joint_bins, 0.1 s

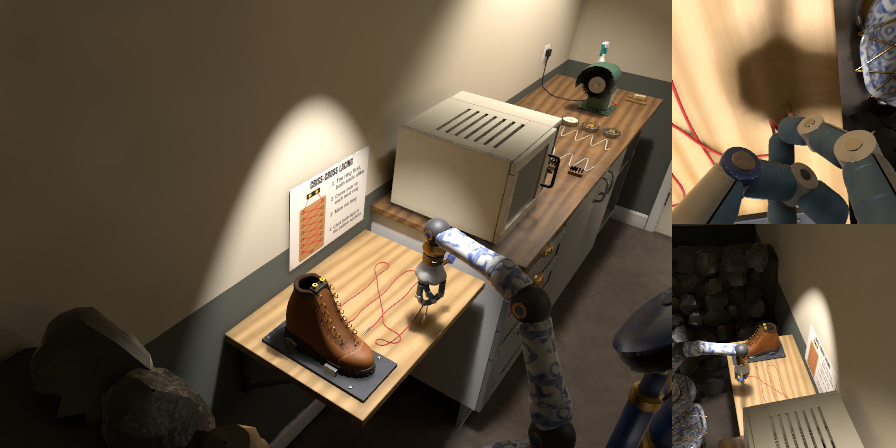R joints 35 24 13 67 -6 90 -154, 495 -223 895, -1 -1 -100, -65 76 0, 10, tips 0 28 100, 6 1 146, -6 1 146. Torso joints 257. Base. Camera 121 1125 2038, 38 -75 -54, -87 -48 5

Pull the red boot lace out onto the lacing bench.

129 129 128 127 128 129 124 0 128 128 128 128 128 128 128 128 128 128 128 128 128
